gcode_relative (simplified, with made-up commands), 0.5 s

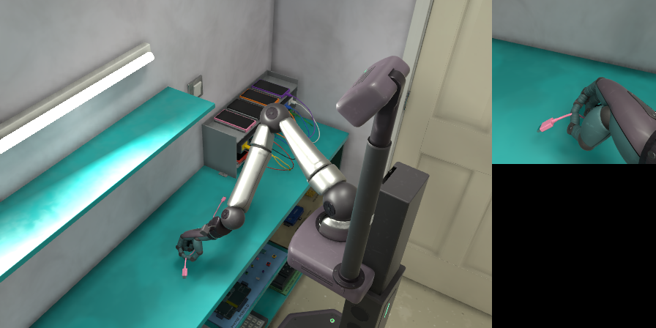R 448 301 865, -3 51 -86, 100 5 0, 0, tips 16 40 105, 20 49 107, 6 45 62, -10 43 56, -22 42 51. Base. Camera -342 1022 2165, 46 -61 -64, -79 -61 1

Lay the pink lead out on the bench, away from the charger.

G91 G1 X-11.8 Y29.0 Z-41.6 A1.0 B0.2 C3.4 S0.0
